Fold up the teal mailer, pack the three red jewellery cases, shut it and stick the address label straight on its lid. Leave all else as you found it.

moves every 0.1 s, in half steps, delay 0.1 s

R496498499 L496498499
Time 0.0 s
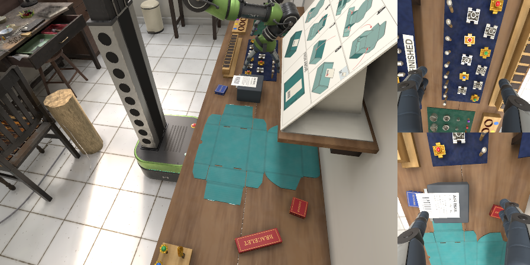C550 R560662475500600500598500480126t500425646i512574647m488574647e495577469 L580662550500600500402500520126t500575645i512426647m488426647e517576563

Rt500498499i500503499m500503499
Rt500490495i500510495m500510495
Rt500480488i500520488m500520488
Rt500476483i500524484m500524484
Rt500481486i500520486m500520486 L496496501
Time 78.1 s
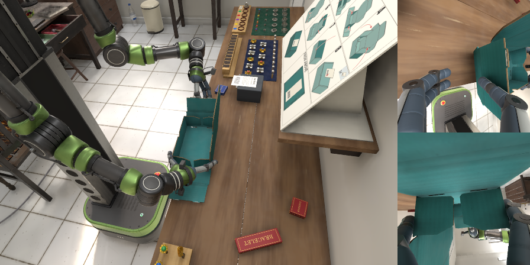C550 R480687375517547586402499520126t500407633i512576646m488583642e379627361 L495678446519582446466454418050t500535646i512468647m488468646e406627475

hold
hold
Rm500499500 L498498501
L497498499
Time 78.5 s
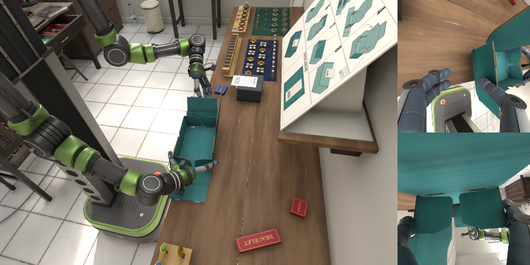C550 R480687375517547586402500520126t500405632i512576646m488582643e379627361 L495676448519581445465453419048t500534646i512468647m488468646e406627475

L490492489500496500500
L481486473500492500500
L476480457500492500500
L480480450500494500500
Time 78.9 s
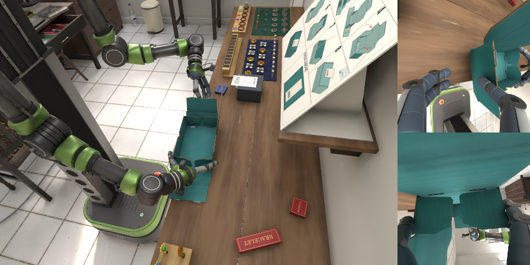C550 R480687375517547586402499520126t500405632i512576646m488582642e379627361 L493675445520581445467453418048t500534646i512468647m488468646e404627475

L482486445504494499500
L485496442510494499500
L487506441515492495500
R498498501 L489512440518492490500
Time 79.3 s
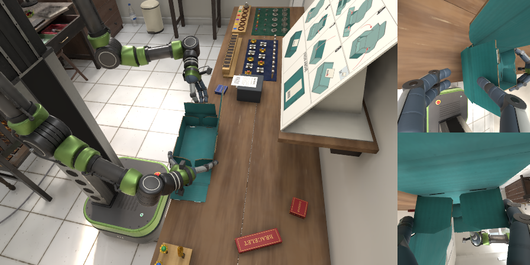C550 R480687375517547586402500520126t500405632i512576646m488582642e379627361 L491673438522583448470455416048t500533646i512468647m488468646e398628473

L490516442520490483500
L490520442522490476500
L491526446524486469500
L492532454527484466500t500502500
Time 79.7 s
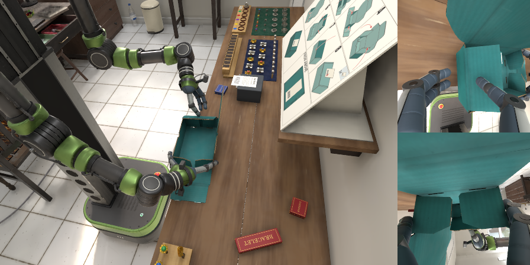C550 R480687375518547586402500520126t500404632i512576646m488583642e379627361 L490676427532586460471469409045t500531645i512468647m488468646e392628473

L493540465528482464500t500503500
L493546477528480464500
Rm500498501 L493550490524480463500
Rm500497502 L494552500521480462500
